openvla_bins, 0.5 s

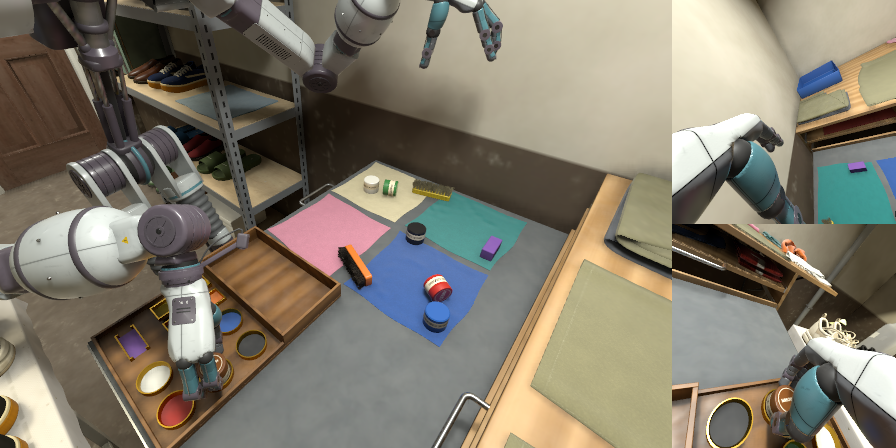R -215 250 575, 2 77 63, 14 63 -77, 41, tips 21 26 153, 29 86 154, 6 88 155. L 276 -381 740, 19 78 59, -94 -4 34, 119, tips 21 14 152, 30 -130 154, 6 -130 154. Base. Camera 606, -2 -77 -64

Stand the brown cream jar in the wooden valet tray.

128 128 128 128 128 128 131 127 108 130 128 146 130 128 140 129 128 128 128 128 128 128 255 128 128 128 128 128 128 128 128 128 128 128 128
